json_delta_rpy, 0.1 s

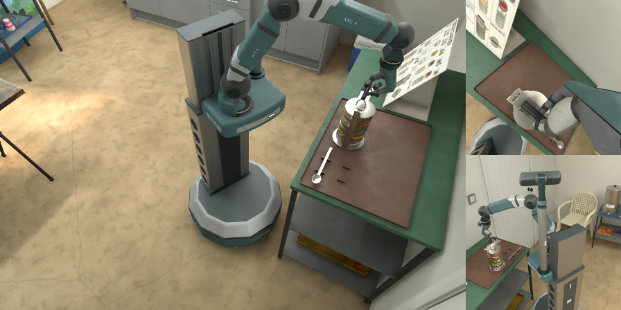R 354 373 1070, -53 -27 -80, 72 37 -59, 3, tips 15 34 124, 16 59 125, 7 45 63. Base. Camera 844 -477 1841, -53 30 -79, 54 84 -4

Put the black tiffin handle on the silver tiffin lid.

{"arm": {"position": {"x": -0.3, "y": -0.2, "z": -4.0}, "grip": 0.00}}
